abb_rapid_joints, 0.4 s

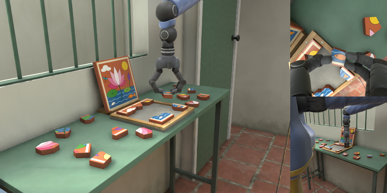R joints 102 68 -118 125 -73 -7 -36, 564 -420 864, 1 0 -100, -100 -3 -1, 33, tips 0 -28 159, 15 27 160, -15 26 160. Torso joints 713. Base. Camera 753 712 1189, -7 -96 -28, -100 8 -2
MoveAbsJ [102.0,67.5,-118.4,124.9,-73.0,-7.1,-36.1], vmax, fine, tool0;
g_MoveTo 32.6;
Set_thumb [0.0,-28.4,158.5];
Set_index [15.2,27.0,159.6];
Set_middle [-15.2,26.4,160.1];
Set_torso [713.3];
Set_base [0.0,0.0,0.0];

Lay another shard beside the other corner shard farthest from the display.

MoveAbsJ [101.7,59.3,-118.8,129.2,-71.3,-7.5,-65.1], vmax, fine, tool0;
g_MoveTo 17.8;
Set_thumb [0.0,-20.9,155.3];
Set_index [15.2,22.5,157.8];
Set_middle [-15.2,20.1,157.7];
Set_torso [711.6];
Set_base [0.0,0.2,0.0];
